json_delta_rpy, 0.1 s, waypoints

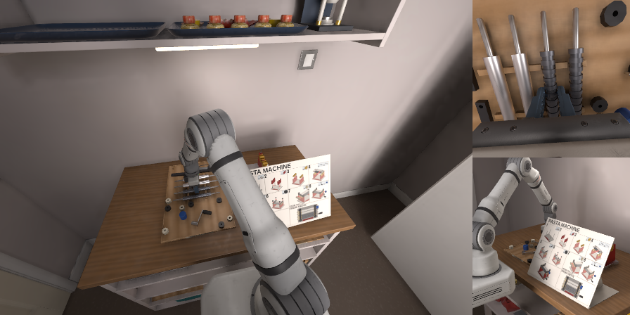R 591 237 889, 0 0 -100, -100 -3 0, 21. Base. Camera 6 135 1608, 73 -14 -67, -18 -98 0

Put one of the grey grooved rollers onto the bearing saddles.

{"arm": {"position": {"x": -0.4, "y": -7.0, "z": 49.4}, "rotation": {"roll": 0.0, "pitch": 0.0, "yaw": 0.4}, "grip": 0.00}, "base": {"forward": 0.1, "left": 0.0, "turn_left": 0.0}}
